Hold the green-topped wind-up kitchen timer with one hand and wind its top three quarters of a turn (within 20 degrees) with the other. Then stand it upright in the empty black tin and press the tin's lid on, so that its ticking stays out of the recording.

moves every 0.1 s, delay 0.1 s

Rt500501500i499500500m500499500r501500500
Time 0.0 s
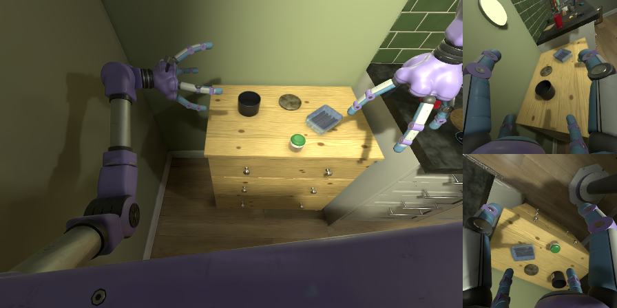C556 R616608357500600500403500525195t500390679i609500679m500609679r391500679 L476616410587529539546476414196t500610679i610500679m500390679r390500679

R499501500500499501500t500512500i488500500m500488500r512500500
R497502499500498501500
R492505499499495503500t500510500i489500500m500489500r511500500
R487508498499491505500t500506499i490500499m500490499r510500499
R483511497499488507500t500505500i489500500m500489500r511500500
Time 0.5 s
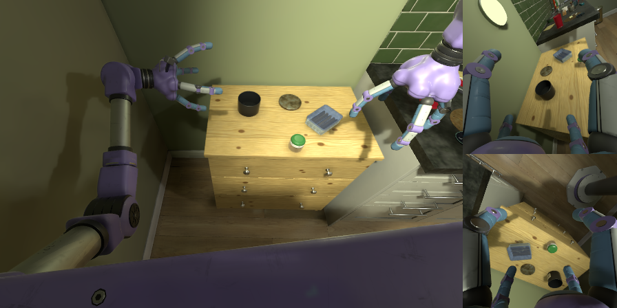C556 R612610356496600499402496518171t500404679i595500679m500595679r405500679 L476616410587529539546476414196t500610679i610500679m500390679r390500679

R479513497499486509500t500505500i489500500m500489500r511500500
R476514497500485511500t500507500i488500500m500488500r512500500
R474514496501484512500t500508500i489500500m500489500r511500500
R473512495501484512500t500509500i489500500m500489500r511500500
R474511495502485512500t500509500i488500500m500488500r512500500
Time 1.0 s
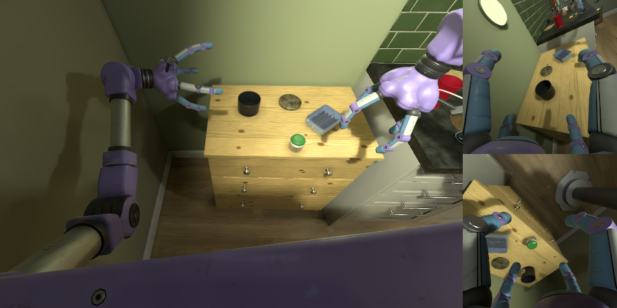C556 R599617354478597495403478490143t500415679i577500679m500577679r423500679 L476616410587529539546476414196t500610679i610500679m500390679r390500679

R473510496503486513500t500509500i488500500m500488500r512500500
R473510496503487513500t500509500i488500500m500488500r512500500
R472508496504487514500t500509500i488500500m500488500r512500500
R473508496505487514500t500509500i488500500m500488500r512500500
R472506496506488515500t500511500i488500500m500488500r512500500
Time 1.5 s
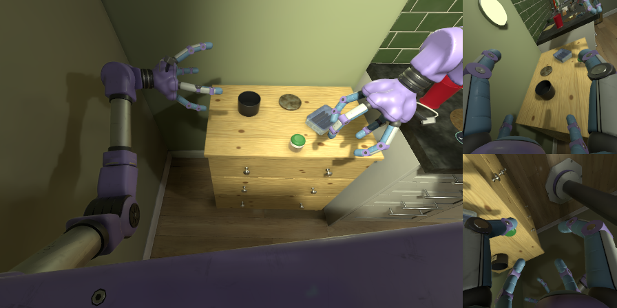C556 R584622351457590493417457465111t500429679i560500679m500560679r440500679 L476616410587529539546476414196t500610679i610500679m500390679r390500679

R472505496506489515500t500512500i488500500m500488500r512500500
R473504497507490515500t500512500i494500500m500494500r506500500
R473503497507491516500t500512500i495500500m500495500r505500500
R473501498508492516500t500512500
R473500499509493516500t500509498i484500496m500484496r516500496
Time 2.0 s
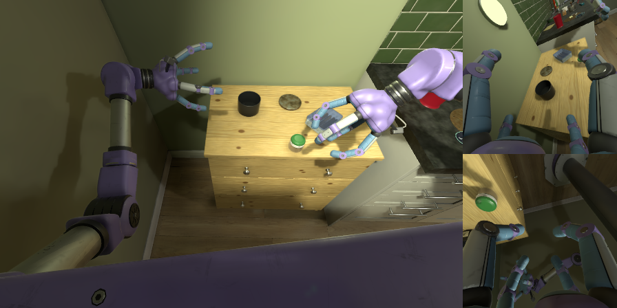C556 R569623349435576493439443445081t500448679i549500679m500549679r451500679 L476616410587529539546476414196t500610679i610500679m500390679r390500679

R474499501510494516500t500505500i499500500m500499500r501500500
R475499502511496516500t500501500
R477498503512497516500t500500501
R479498504512499515500
R481498506513501515500
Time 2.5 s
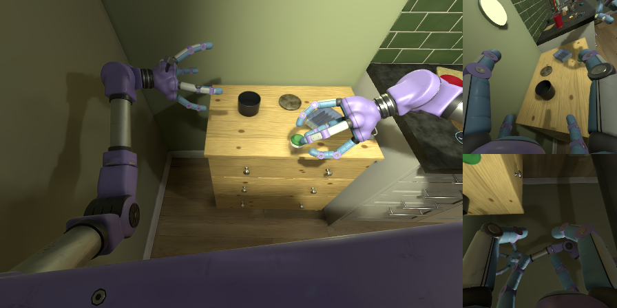C556 R555621350417556500461441429075t500452679i547500679m500547679r453500679 L476616410587529539546476414196t500610679i610500679m500390679r390500679

R483498509513503515500
R486499511513506513500
R489501512513508511500
R493504513513509509500
R497506514512511507500
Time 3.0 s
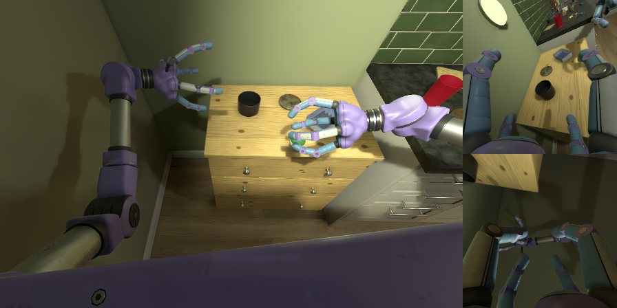C556 R548620356408534519466451420075t500452679i547500679m500547679r453500679 L476616410587529539546476414196t500610679i610500679m500390679r390500679

R501510515511512505500
R506516516511514502500
R511522516510517500500
R515530513507518496500
R518535510505518493500
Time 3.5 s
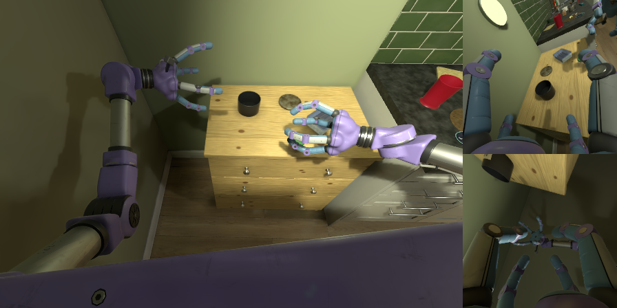C556 R552629364416525547447465423075t500452679i547500679m500547679r453500679 L476616410587529539546476414196t500610679i610500679m500390679r390500679

R521537508504516489500
R520532508502515487500
R515517515502513485500
R511502520503512484500
R509491523504510484500
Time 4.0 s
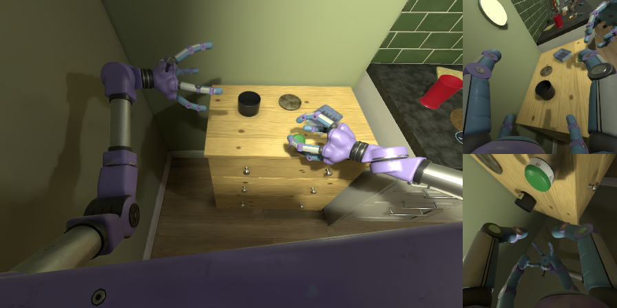C556 R562642372438538568423485438075t500452679i547500679m500547679r453500679 L476616410587529539546476414196t500610679i610500679m500390679r390500679

R509488520503509484500
R509487517501508483500
R507489512500507485500
R504494506500504490500
hold
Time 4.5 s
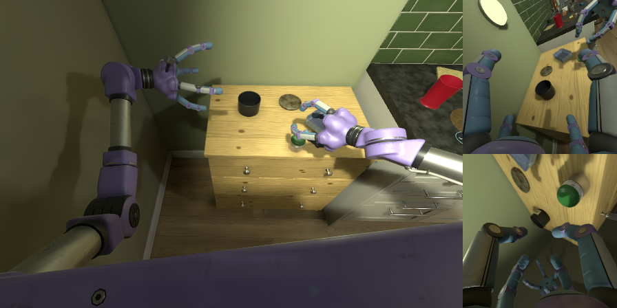C556 R567637380458550576415507448075t500452679i547500679m500547679r453500679 L476616410587529539546476414196t500610679i610500679m500390679r390500679

hold
hold
R503496501499501494500
R506492501498503486500
R507489498497502482500
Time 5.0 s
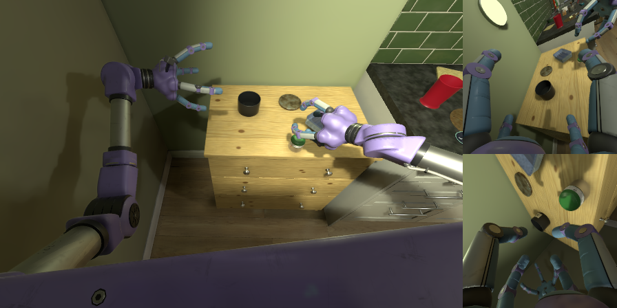C556 R568636380465555576415516449075t500452679i547500679m500547679r453500679 L476616410587529539546476414196t500610679i610500679m500390679r390500679

R507490494495501482500
R508491491494499482500
R507490488494498482500
R508490486494497481500
R510490487494497482500
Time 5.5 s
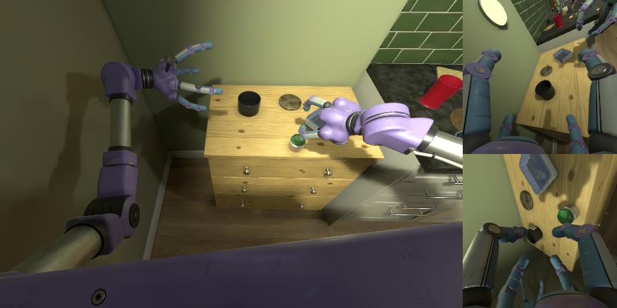C556 R573631375484570569425537445075t500452679i547500679m500547679r453500679 L476616410587529539546476414196t500610679i610500679m500390679r390500679

R520493496494499483500
R529497507495501485500
R534504514495503487500
R534510516494504489500
R527515515492502491500
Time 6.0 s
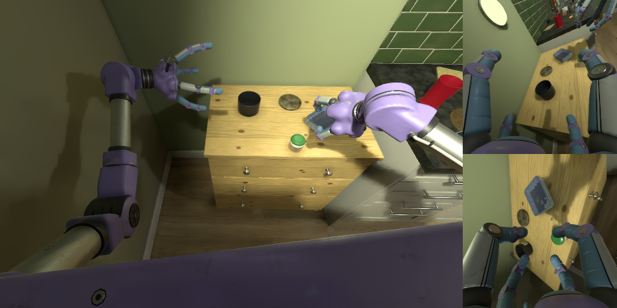C556 R589632379506579561437550441075t500452679i547500679m500547679r453500679 L476616410587529539546476414196t500610679i610500679m500390679r390500679

R520518513491500493500
R511521511490498494500
R501523509488496495500
R491524508487493495500
R481523507487490496500
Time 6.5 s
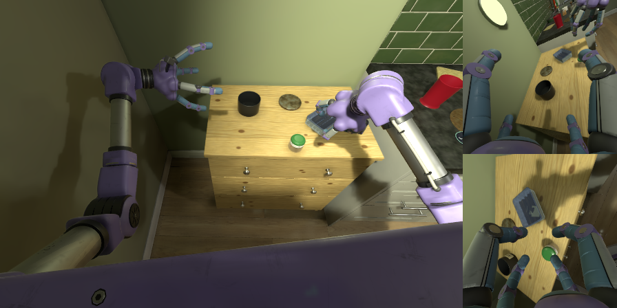C556 R592642383510588546446543428075t500452679i547500679m500547679r453500679 L476616410587529539546476414196t500610679i610500679m500390679r390500679

R474521506487487497500
R468518506487485498500
R466516507488485499500
R467517507488485500500
R470521506488487500500
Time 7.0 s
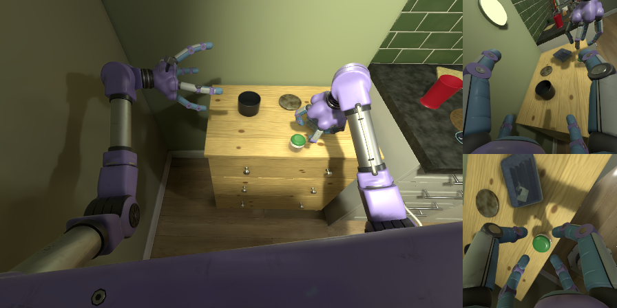C556 R577652385503597526469526409075t500452679i547500679m500547679r453500679 L476616410587529539546476414196t500610679i610500679m500390679r390500679

R479523504489491500500
R489523502491495500500
R497517501494498500500
R499509500497500500500
R500503500
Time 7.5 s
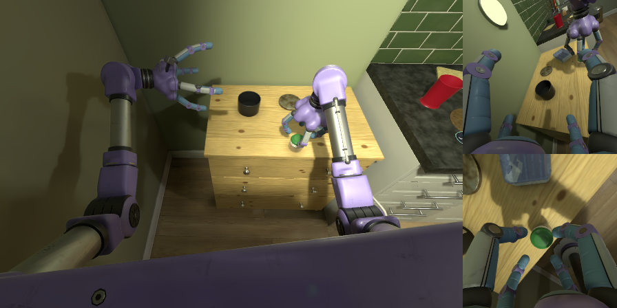C556 R571661386501599512478512403075t500452679i547500679m500547679r453500679 L476616410587529539546476414196t500610679i610500679m500390679r390500679

hold
hold
hold
R500503500
R500507501498500500500
R500516501495500501500
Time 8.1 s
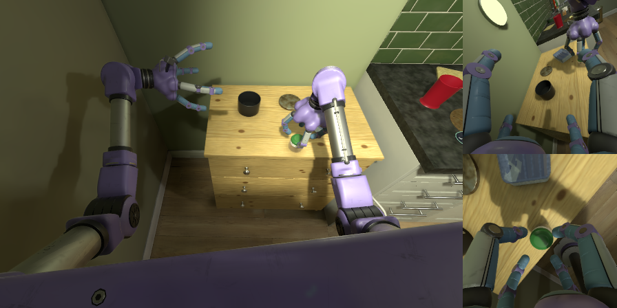C556 R571663386501599511477511403075t500452679i547500679m500547679r453500679 L476616410587529539546476414196t500610679i610500679m500390679r390500679

R500522502493500501500
R501524501493500500500
R500520501495500500500
R500513501497500500500
R500507500
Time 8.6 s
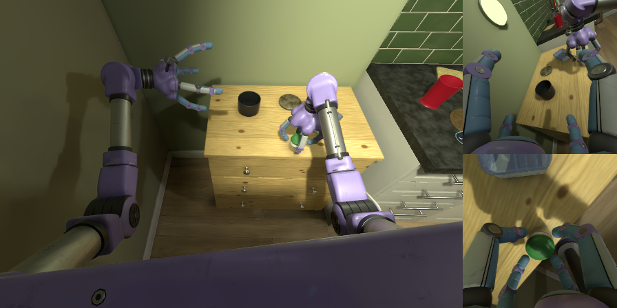C556 R571673386500600500477500403075t500452679i547500679m500547679r453500679 L476616410587529539546476414196t500610679i610500679m500390679r390500679

hold
R500501499500500500500
R500500500
hold
Rt500505500i495500500m500495500r505500500 Lt500494500i494500500m500506500r506500500
Lt500488500i488500500m500512500r512500500
Rt500505500i495500500m500495500r505500500 L501501500t500489500i488500500m500512500r512500500
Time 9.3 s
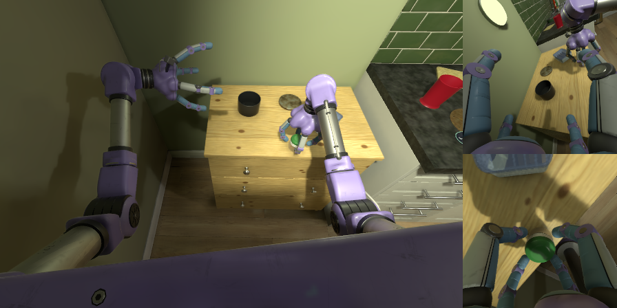C556 R571674386500600500477500403069t500456679i544500679m500544679r456500679 L476616410587529539546476414188t500604679i604500679m500396679r396500679

Rt500505500i494500500m500494500r505500500 L503502499500501499500t500491500i489500500m500511500r511500500
Rt500505500i495500500m500495500r505500500 L505503499500501498500t500494500i489500500m500511500r511500500
Rt500505500i494500500m500494500r505500500 L507503499500502497500t500495500i489500500m500511500r511500500
Rt500505500i498500500m500498500r506500500 L509504498500502496500t500495500i489500500m500511500r511500500
Rt500502499i498500499m500498499r502500499 L512506497500503495500t500493500i489500500m500511500r511500500
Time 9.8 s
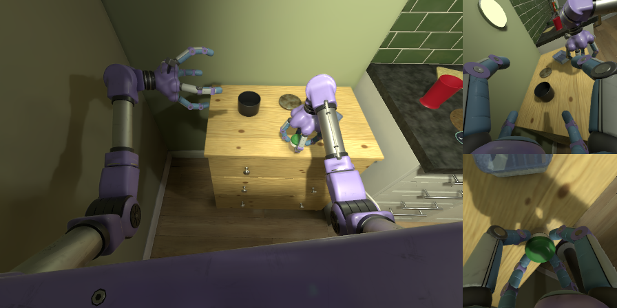C556 R571674386500600500477500403058t500461679i539500680m500539680r461500679 L479617409589526537543475413161t500593679i588500679m500412679r412500679

R500499500t500506497i490500496m500490496r509500496 L514509497500503495500t500492500i489500500m500511500r511500500
R500497500t500511495i483500493m500483493r516500493 L517510497501504494500t500491500i488500500m500512500r512500500
R500490500t500514494i479500491m500479491r520500491 L519510496501505493500t500491500i488500500m500512500r512500500
R500477500504500500500r519500492 L519510495500505492500t500491500i488500500m500512500r512500500
R500465500508500500500 L519510496500504492500t500491500i488500500m500512500r512500500
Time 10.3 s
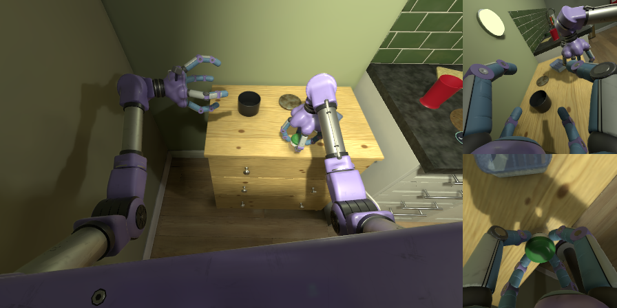C556 R571671386500600501477501403056t500463678i538500679m500538679r463500678 L487622407594516530534471410131t500580679i571500679m500429679r429500679

R497459501509498505500 L519511496501504493500t500491500i488500500m500512500r512500500
R495460505509496511500 L519511496501505493500t500490500i488500500m500512500r512500500
R492469507507494515500 L519510496500505493500t500488500i488500500m500512500r512500500
R490479507505492517500 L520510496500505493500t500488500i494500500m500506500r506500500
R489485508503492518500 L520511496500504493500t500488500i494500500m500506500r506500500
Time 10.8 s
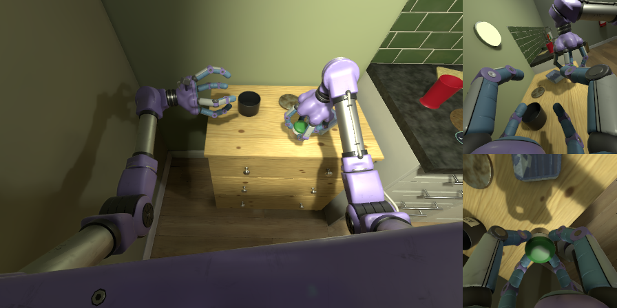C556 R567652389481597516484512402056t500463678i538500679m500538679r463500678 L499627405598501521521468408095t500562679i552500679m500448679r448500679

R490487508503492519500 L519511496500504493500t500487500i496500500m500504500r504500500
R489487508503492519500 L517509496500504493500t500498499i496500499m500504499r504500499
R490488509502492519500 L517508497501504494500t500495498i489500497m500511497r511500497
R490488509502492519500 L516509497500504494500t500497499i497500499m500503499r503500499
R490489508503492519500 L515507498500503495500t500490499i492500498m500508498r508500498
